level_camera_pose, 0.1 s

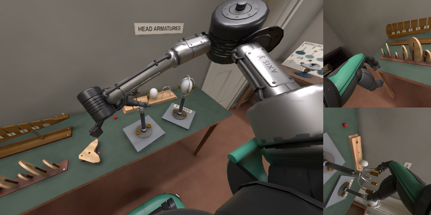R -68 289 349, 67 55 49, -60 1 80, 81, tips 15 -2 125, 24 97 125, 6 90 126, -10 43 56, -22 42 51. L -619 445 -143, -15 92 37, 92 27 -29, 35, tips 15 -22 124, 24 -72 125, 6 -72 126, -10 -40 66, -22 -39 60. Base. Head -27 38. Camera 547, 4 69 72, 100 -5 0
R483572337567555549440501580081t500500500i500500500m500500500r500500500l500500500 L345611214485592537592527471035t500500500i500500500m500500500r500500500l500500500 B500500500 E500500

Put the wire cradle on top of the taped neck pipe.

R483574337567555549440501580065t501510501i499491501m500501500 Ll501500499
